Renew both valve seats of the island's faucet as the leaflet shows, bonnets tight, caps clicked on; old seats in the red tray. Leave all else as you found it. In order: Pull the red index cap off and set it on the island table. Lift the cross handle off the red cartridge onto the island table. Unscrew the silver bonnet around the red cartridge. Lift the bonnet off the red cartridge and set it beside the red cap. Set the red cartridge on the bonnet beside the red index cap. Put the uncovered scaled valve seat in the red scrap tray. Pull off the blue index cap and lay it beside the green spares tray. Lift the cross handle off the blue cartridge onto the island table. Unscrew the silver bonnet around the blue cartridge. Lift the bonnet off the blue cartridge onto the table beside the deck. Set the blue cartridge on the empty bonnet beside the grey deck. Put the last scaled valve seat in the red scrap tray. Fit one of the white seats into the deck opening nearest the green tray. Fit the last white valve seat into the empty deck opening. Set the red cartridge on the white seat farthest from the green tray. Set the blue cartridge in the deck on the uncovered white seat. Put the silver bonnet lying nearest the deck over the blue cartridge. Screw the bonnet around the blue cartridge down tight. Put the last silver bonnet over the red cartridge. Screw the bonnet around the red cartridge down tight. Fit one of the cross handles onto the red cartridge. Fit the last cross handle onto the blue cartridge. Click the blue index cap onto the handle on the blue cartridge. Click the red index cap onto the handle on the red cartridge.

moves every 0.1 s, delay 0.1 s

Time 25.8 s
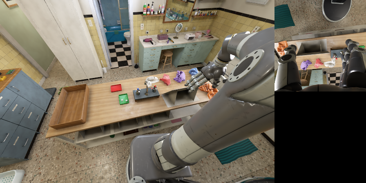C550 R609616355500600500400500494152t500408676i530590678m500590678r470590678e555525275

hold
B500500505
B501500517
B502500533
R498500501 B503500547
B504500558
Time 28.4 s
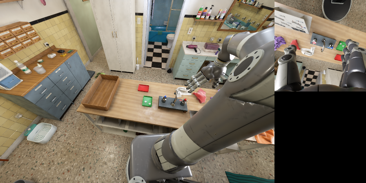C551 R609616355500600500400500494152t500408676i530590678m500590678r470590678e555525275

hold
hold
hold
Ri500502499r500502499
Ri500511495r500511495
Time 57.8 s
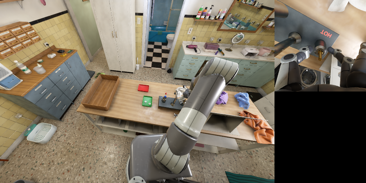C550 R621703381500600500599500512049t500463676i530625657m500535678r470625657e581562326

R500500500500544500500
R499500500500527500500
hold
hold
Ri500501499
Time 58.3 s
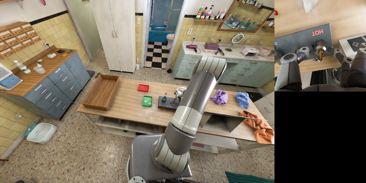C550 R621703381500600500588501453049t500463676i530624658m500535678r470625657e575562330

hold
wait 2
R500501499
hold
R500500500
hold
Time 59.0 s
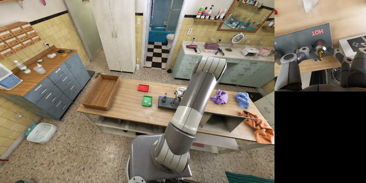C550 R621703381500600500588500453049t500463676i530623658m500535678r470625657e575562330

hold
Rt500505500m500495500
hold
R500500500500499500500t500505500m500495500
R500500500500498500500t500505500m500495500
R500500500500496500500t500505500m500495500e504500498
R500500500500490500500t500502499i500501499m500496499e505499496
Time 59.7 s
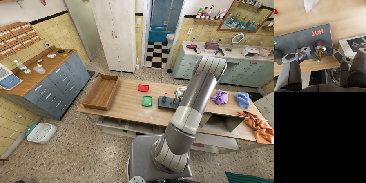C550 R621703381500600500589500455039t500468676i530623658m500530678r470625657e575562330

R500500500500475500500t500507498i500498501m500488496r500497502
R500500500500460500500t500512496i500495505m500481493r500493506
R500500500500453500500t500513496i500492506m500479493r500493506
R500499500500452500500t500514496i500492506m500479493r500492506
R500499500500453500500i500492506r500492506
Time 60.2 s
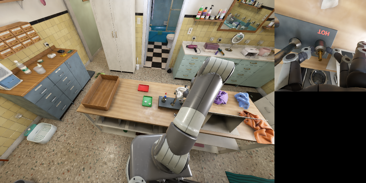C550 R621703381500600500600500509035t500470676i530617664m500528678r470619662e581562327

R500499500500453500500i500492505r500492506e517501488
R500499500500453500500i500493505r500492505
R500499500500453500500i500495503r500492505
R500499500500452500500i500495503r500493504
R500499500500453500500i500499500r500493504
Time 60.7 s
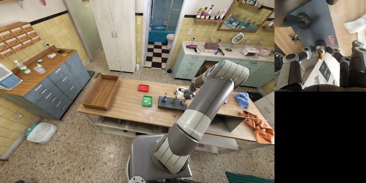C550 R621703381500600500552500585035t500470676i530607671m500528678r470607670e589563321

R500499500500453501500i500498501r500494503
R500499500500456501500i500497501r500495503
R500499500500473500500i500496502r500496502
hold
Ri500496502
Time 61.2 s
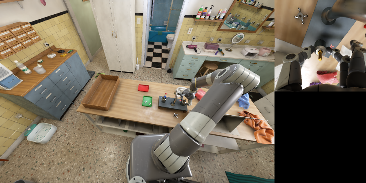C550 R621703381500600500476500597035t500470676i530601674m500528678r470599675e595564316

hold
Rr500498500
hold
Rt500507498m500489497r500499500
Rt500501500i500501500m500499500r500502500
R499500500500502500500t500498500m500501500
R499500500500504500500t500497500m500503500
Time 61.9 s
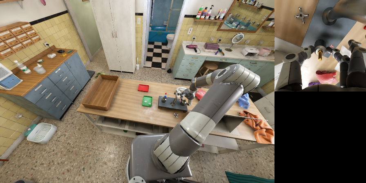C550 R621703381500600500476500597036t500469676i530598675m500529678r470596676e595564316

R500500500500515500500t500496500m500503500
R500500499500533500500t500495500i500507496m500505500r500507496e494498505
R500500499500545500500i500516490m500503500r500515491
R500500500500548500500i500518488m500502500r500520487
R500500500500548500500t500499500i500517488m500501500r500518487
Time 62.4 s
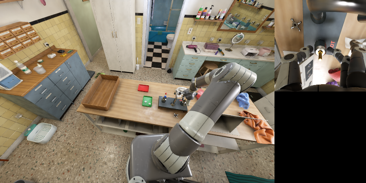C550 R621703381500600500521500598047t500464676i530605672m500534678r470604672e592563318

R500499500500548500500i500512491r500513490
R500499500500548500500i500508494
R500500500500548500500r500504496
R499500500500548500500i500502498r500502498
R499500500500548499500e486500510
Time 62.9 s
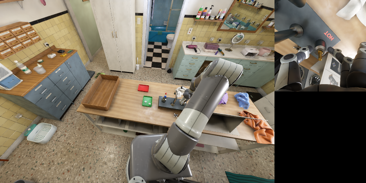C550 R621703381500600500592500540049t500463676i530623659m500535678r470623658e584562324

R500500500500548499500
R500500499500548500500
R500500500500536500500
R500500500500516500500
hold
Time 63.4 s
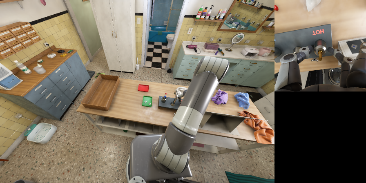C550 R621703381500600500590500456049t500463676i530624657m500535678r470624657e576562330

R500500500500500500500
hold
hold
Rt500505500m500495500
R500500499500499500500
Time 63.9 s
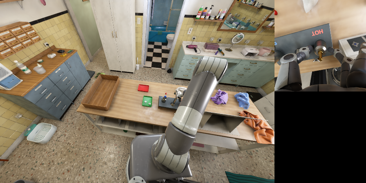C550 R621703381500600500588500453049t500463676i530624657m500535678r470624657e576562330

R500500500500498500500t500505500m500495500
R500500500500497500500t500505500m500495500
R500500500500496500500t500505500m500499500
R500500500500491500500t500502499m500496499
R500500500500475500500t500507498i500496504m500488497r500495504
